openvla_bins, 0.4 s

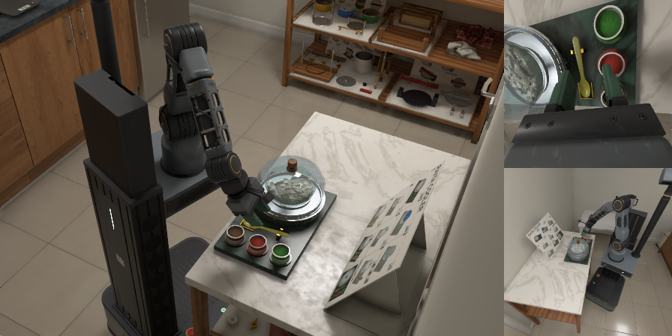R 20 128 1530, 49 69 54, -43 73 -54, 41. Base. Camera 1222, 2 -76 -65

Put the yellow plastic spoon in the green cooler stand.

112 133 93 128 130 129 255 128 128 128
